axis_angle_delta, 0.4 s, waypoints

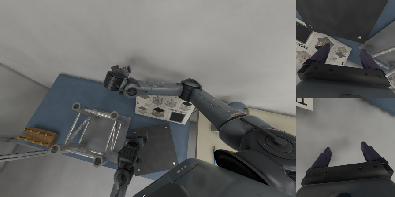R 618 -75 1095, 69 -29 -67, 25 96 -16, 94. L 260 11 899, 33 -35 -88, 43 88 -19, 94. Base. Camera 209 -28 1613, 32 -18 -93, -49 -87 0

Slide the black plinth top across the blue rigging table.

right position: 0.0 0.1 0.0
left position: 1.3 7.3 -2.8; rotation: 0.16 -0.92 0.35 12.4; gripper: 3.4
base: 0.0 0.0 0.0
